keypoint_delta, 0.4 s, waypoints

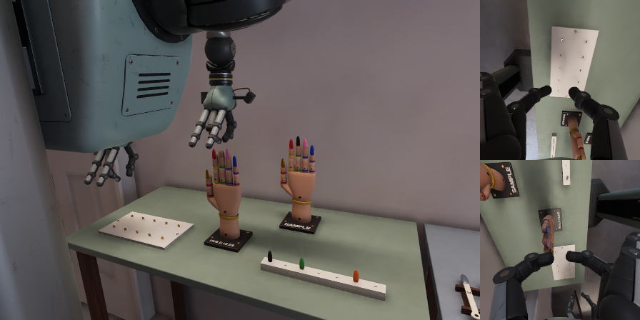R -56 173 780, -4 100 -9, -44 -10 -89, 16, tips 0 -18 129, 23 101 131, 0 16 130, -23 101 130. L -361 271 855, 0 100 0, 43 0 90, 27, tips 0 23 145, 23 -101 131, 0 -21 147, -23 -100 131. Base. Camera 473, -1 27 96, 100 5 0

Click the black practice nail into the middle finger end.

R559538431500500501500500501t500500500i500503497m500500500r500502499 L501500499498499497502499505t500500500i500498498m500500500r500497497 B500500500
